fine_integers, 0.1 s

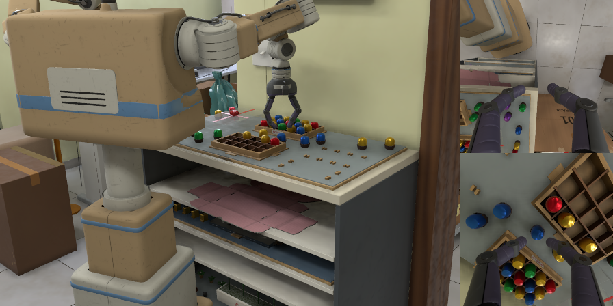R 466 -277 76, 0 0 -100, -42 91 0, 31, tips 0 -24 146, 0 23 147. L 316 259 186, 0 0 -100, 26 97 0, 35, tips 0 26 147, 0 -25 146. Base. Camera -1097 -814 550, 86 40 -32, 40 -91 -4
46590,-27713,7551,6816,-30657,-22,3062,0,-2382,14593,0,2340,14698,31563,25940,18565,-4037,-31109,8,3479,0,2600,14653,0,-2539,14648,0,0,0

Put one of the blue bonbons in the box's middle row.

46550,-27631,6222,6820,-30662,-16,3435,0,-2582,14593,0,2540,14698,31560,25947,18554,-4036,-31103,8,3467,0,2597,14658,0,-2519,14698,3,-1,-1
